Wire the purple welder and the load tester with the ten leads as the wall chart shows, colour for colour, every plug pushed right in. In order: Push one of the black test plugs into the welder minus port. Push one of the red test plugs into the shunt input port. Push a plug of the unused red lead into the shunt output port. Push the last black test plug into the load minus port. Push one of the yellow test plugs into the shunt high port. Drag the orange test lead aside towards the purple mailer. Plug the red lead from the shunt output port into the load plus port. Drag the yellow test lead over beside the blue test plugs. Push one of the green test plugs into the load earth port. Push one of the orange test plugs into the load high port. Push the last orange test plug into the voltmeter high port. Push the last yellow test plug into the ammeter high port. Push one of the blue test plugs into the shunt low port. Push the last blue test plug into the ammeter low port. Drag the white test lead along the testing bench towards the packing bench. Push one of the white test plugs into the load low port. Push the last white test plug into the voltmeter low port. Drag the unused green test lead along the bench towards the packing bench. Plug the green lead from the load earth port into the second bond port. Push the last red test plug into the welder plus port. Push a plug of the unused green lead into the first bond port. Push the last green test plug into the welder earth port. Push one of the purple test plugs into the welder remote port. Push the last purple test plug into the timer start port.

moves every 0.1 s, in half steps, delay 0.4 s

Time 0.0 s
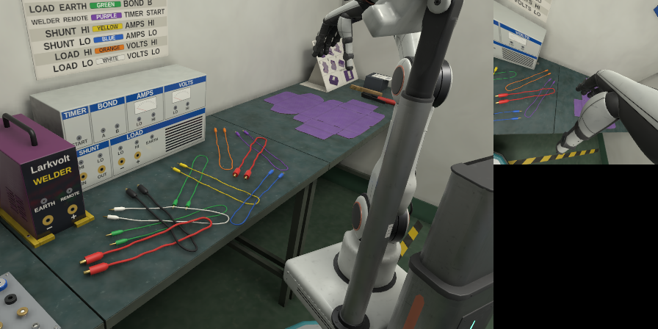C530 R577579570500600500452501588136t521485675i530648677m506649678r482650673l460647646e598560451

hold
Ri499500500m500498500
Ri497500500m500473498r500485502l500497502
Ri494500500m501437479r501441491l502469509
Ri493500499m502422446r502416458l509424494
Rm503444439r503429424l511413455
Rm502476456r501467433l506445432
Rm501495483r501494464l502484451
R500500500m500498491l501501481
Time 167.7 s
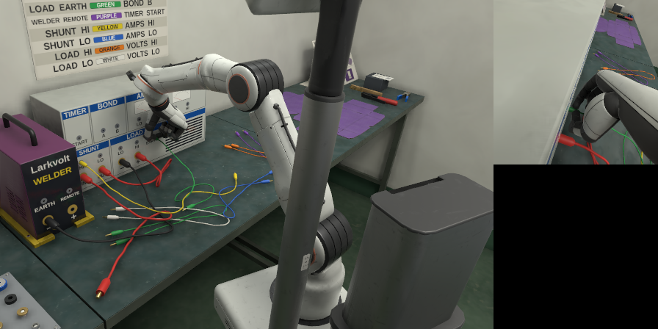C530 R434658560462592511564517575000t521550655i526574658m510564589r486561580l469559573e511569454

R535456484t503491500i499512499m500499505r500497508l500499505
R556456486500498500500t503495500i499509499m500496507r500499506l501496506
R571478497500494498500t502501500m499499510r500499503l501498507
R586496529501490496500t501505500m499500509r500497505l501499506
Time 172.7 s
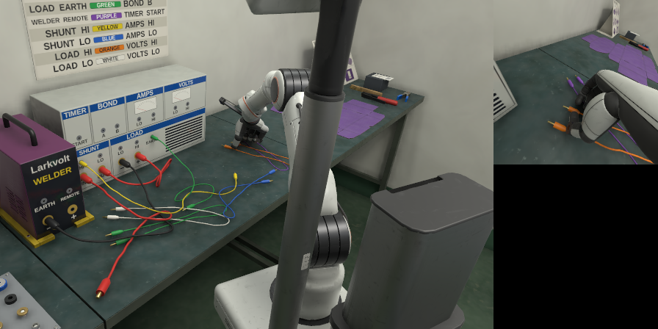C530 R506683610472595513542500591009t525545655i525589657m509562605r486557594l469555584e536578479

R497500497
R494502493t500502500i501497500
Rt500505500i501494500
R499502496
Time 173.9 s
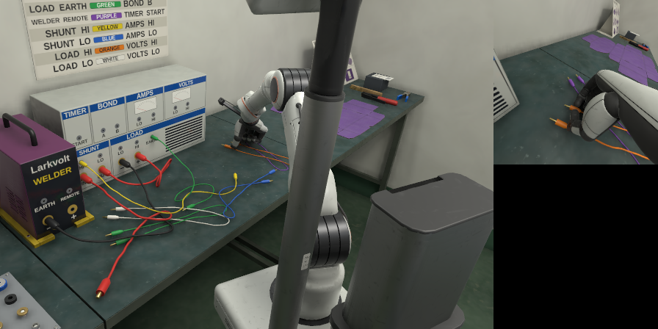C530 R505684609472595513542500591000t525551655i526580657m509562605r486557594l469555584e536578479

Rm500500495r500500496l501501496
Rt503525487m500500496r500500496l501501497
Rt503522489i504480488m500500496r500500496l501501497
Rt504525487i505478486m500500496r499501496l500501497
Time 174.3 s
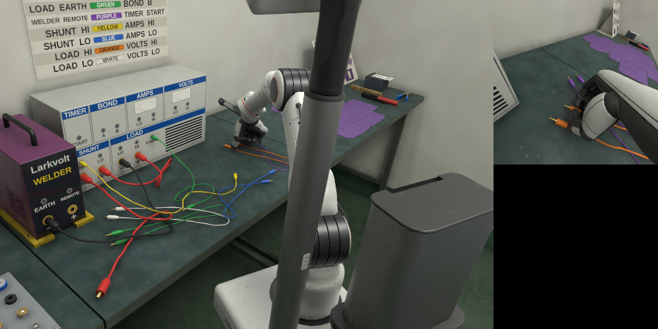C530 R506684609472595513542500591000t525552654i529577656m509562602r486557591l470556582e535578479

Rm500500496r499501496l500501497
Ri505477485m500500496r500501496l500501497
Rm500500496r500501496l500501497
R502496498
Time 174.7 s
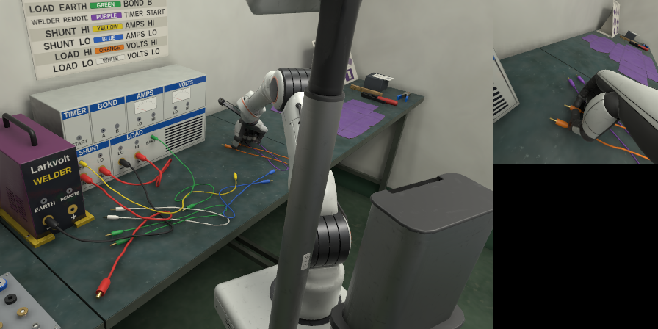C530 R505684609472595513542500591000t524553654i526577656m509562596r486557586l470557578e535578479

R499474496500502500500m500501497r499502498l500501498
R496446493t504523487i505478486m500502498
R488414480502504498500t503519490i504481489m500502498r499502498l500501498
R478398464499506496500t502516492i503484491r500502498
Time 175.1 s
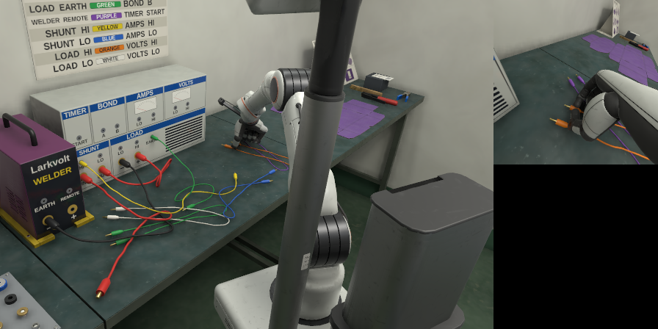C530 R505684609472595513542500591000t524553654i526577656m509562591r486558581l469559574e535578479

R460400445499506496500t503519490i504482489r500502499
R446412428497506497500t504522488i504479487
R436430413497508497500t504524486i503477485l501499501
R431444406497510497500t504525486i505476484
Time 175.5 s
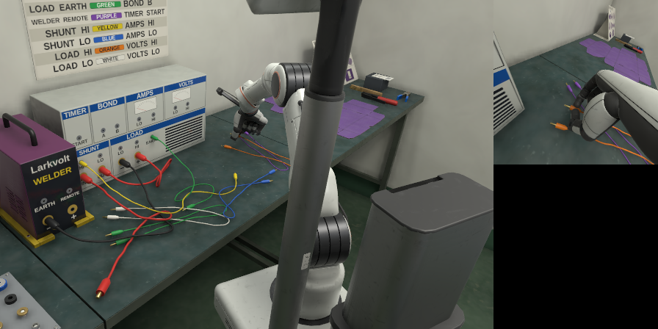C530 R504671606473595514544499590000t524553654i526577656m509564589r485560579l469560572e535574474

R428462401499510496500
R425476398499510496500m500500501
R423498400496510493500
R420516403496512491500
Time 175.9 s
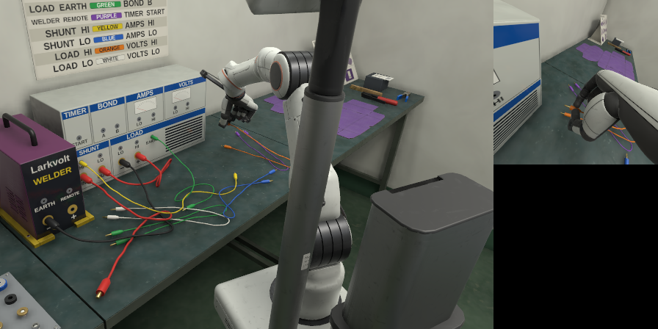C530 R492653591476596516550498587000t524553654i526577657m509564588r486562579l469560572e533564460

R420520405497512495500
R421514398497512497500
R424502396500510498500
R422496394502506500500
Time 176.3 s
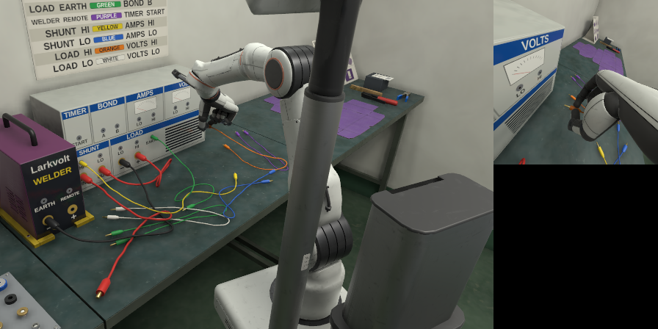C530 R476650569482597518557496582000t524553654i526577657m509564589r486562579l469559572e530559448

R428494401502504502500
R434500414502504502500
R443516437502502500500
R454532459500502500500
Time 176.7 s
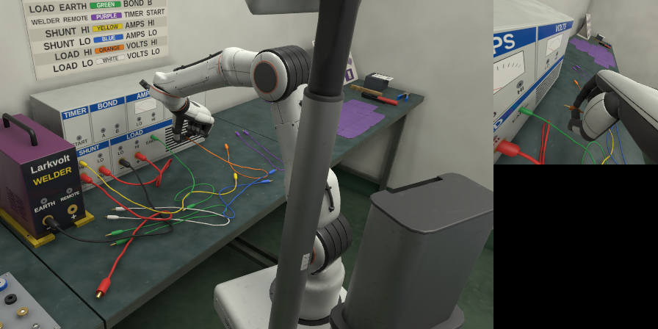C530 R459652548486597521564493577000t524553654i526577657m509564589r486562579l469559572e523558442

R470538484
R482530502
R493516506
Rt504521489i505479487m500500499l500500499
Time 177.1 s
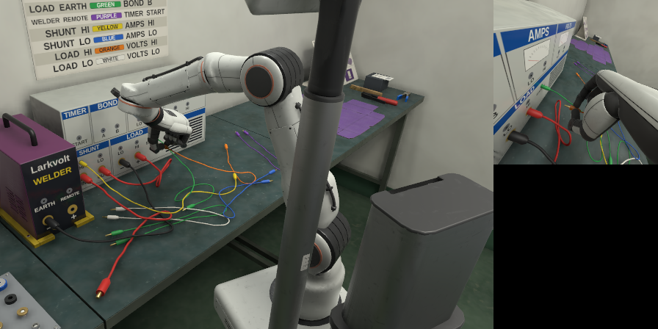C530 R446654532486596525566490575000t524553654i526577657m509564589r486562579l469559572e518559437

Rt503517491i503483490m500501497r499501498l500501498
Rt503513494i503487493
Rt502511494i502488493m500500499l500501500
Rm500499501r500500501l501500501
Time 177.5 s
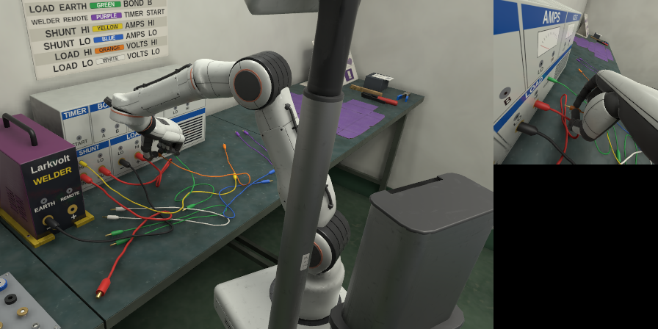C530 R442660532486596524566491574000t524553654i526577657m509564589r486562579l469559572e513562439

hold
hold
hold
hold
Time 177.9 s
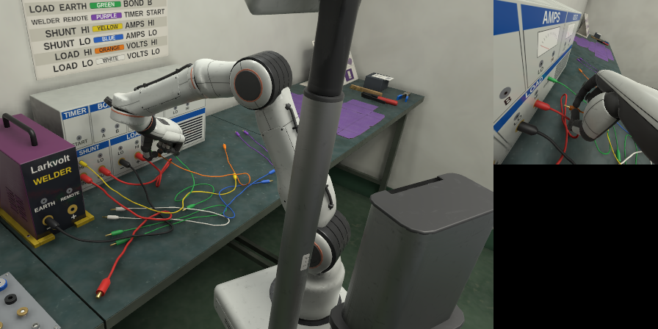C530 R442660532486596524566491575000t524552655i527577657m509565587r485562578l468560571e513561438

R504496499
hold
hold
R504498499
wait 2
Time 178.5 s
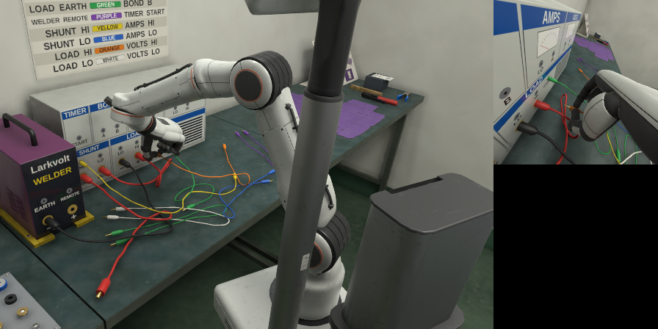C530 R442659532486596524566491575000t524552654i526577657m509564587r485562579l468560571e513561438

hold
R490498510
R476496522
R466496530
R462496533
R464496530t502514494i503487493m500500501r500499500l501499501
R469494527t502516492i503485491
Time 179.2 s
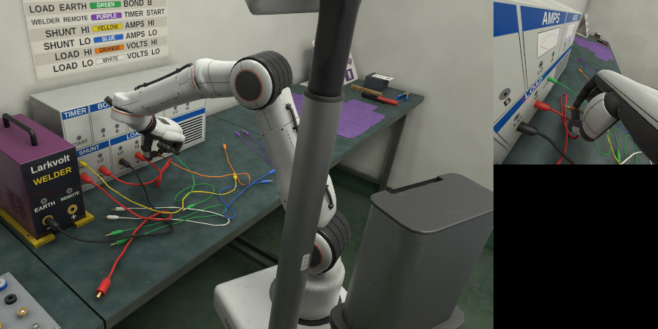C530 R441659533486596524566491575000t524552654i526577657m509564587r485562579l468560571e513562439

R479496519502500502500t503519491i504483490
R488496513t503521489i503480487m500500501
Rt503517491i504484490m500500499r500501499l500501499
Rt502512494i503488493r500501498
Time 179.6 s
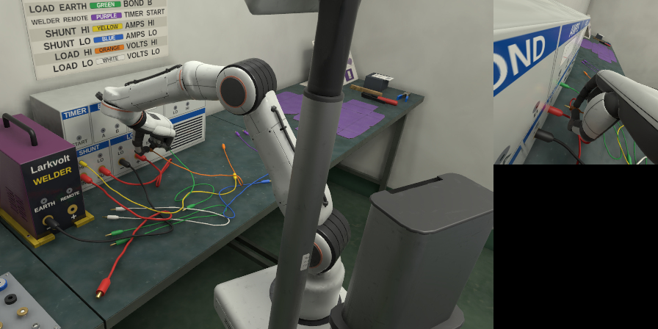C530 R433659539486596523566491575000t524552654i527577657m509564588r485562579l468560572e506568444

Rm500500499r500501499
R502498500m500500501l501500500
hold
hold
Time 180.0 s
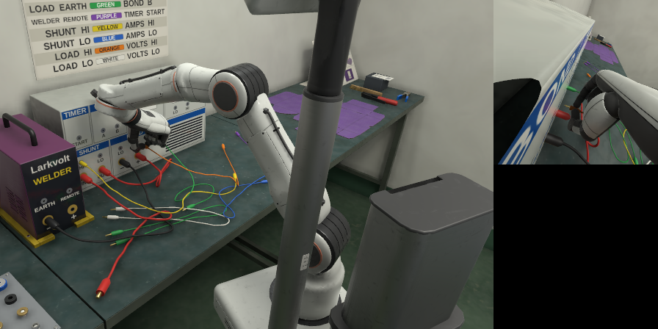C530 R429658543486596524566491575000t524553655i526577657m509564589r486561579l469559572e503570446

hold
hold
hold
R498498500
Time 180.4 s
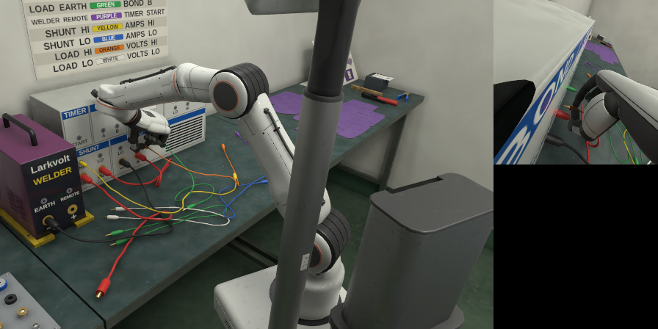C530 R429659543486596524566491575000t524552655i528577657m509564588r486562578l468560571e503570446

R495496503
R493496504
R495498505
R495498505
R495496505
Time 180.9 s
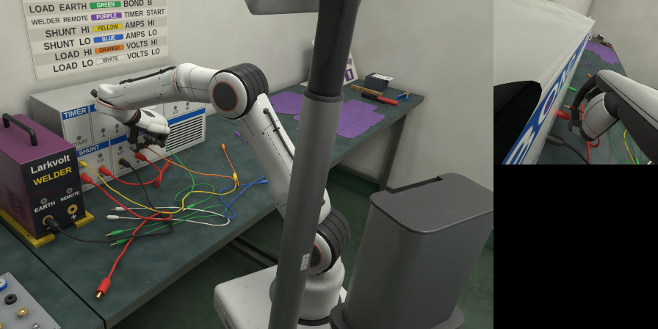C530 R429658543486596524566491575000t524552655i528577657m509564589r486562579l468560571e503570446

R497498505
R498498502t503513494i501487492r500499501l501499501
hold
hold
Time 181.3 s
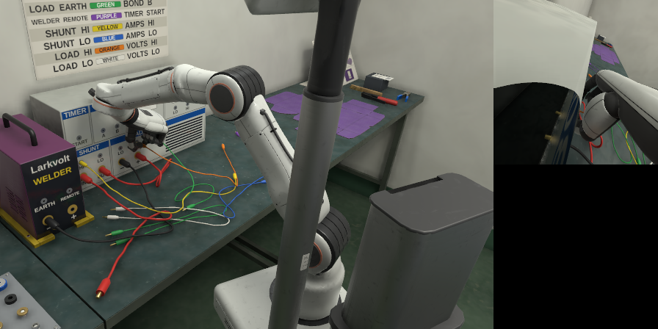C530 R427658544486596524566491575000t524552655i528577657m509564589r486562579l468560571e501572447

Rt503516492i502485490
R500498500t502514493i501486491
R498498502t503514493r499501499l500501500
R497498505500500502500t503512494i503488493
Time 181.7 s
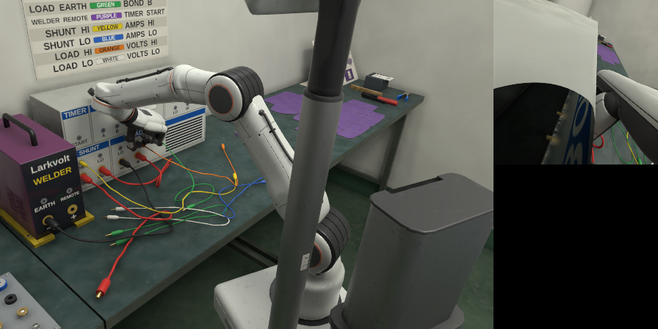C530 R426658545486596524566491574000t525553655i528577657m509564589r486561580l469559572e501573447

R495498507503500503500t503514493i503486492
R493496508503502503500t503517492i503484490l501500500
R493496506502506502500t504519490i503481488
R493496506502508502500t504522489i503479486
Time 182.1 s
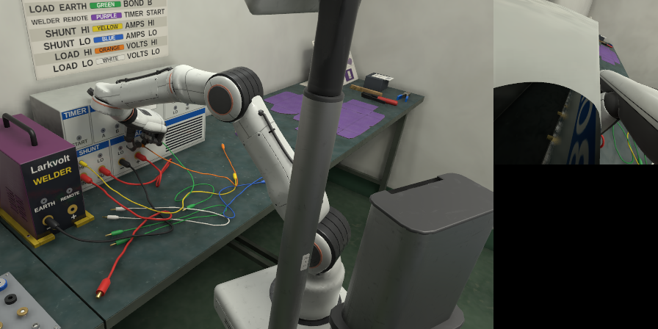C530 R426658545486596524566491575000t524552654i526577657m509564589r486561579l469560572e500573448

R489496506500508502500t505524487i502477484
R491498508500508502500t507525486i505476484
R490498510500508502500
R490498510500506500500t506525486
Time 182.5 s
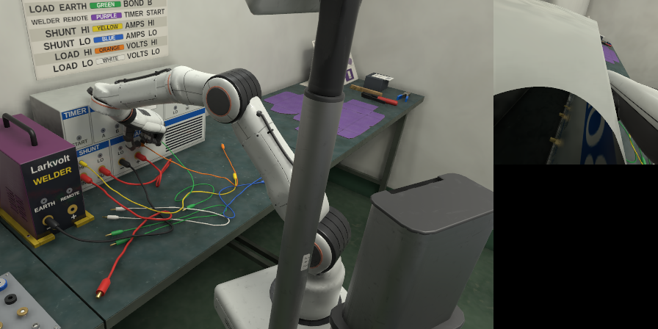C530 R425658546485595526568491572000t523553655i528577657m509564589r485562579l468560572e499574448

hold
hold
R497498507
hold
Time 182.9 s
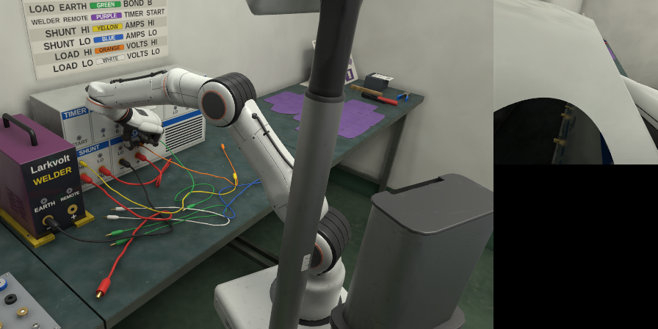C530 R423658547486595527573491568000t522553654i526577657m509564589r485562579l468560572e497577449

R499498504500498500500t504514493i503486492
R499498504500494500500t500501499i500498499l500500501
R501498504500490500500t500499500i500501500l500500501
R502498502500488500500t500498500i499502500l501500500
R506500499500490498500t501498500i500502500l501500500
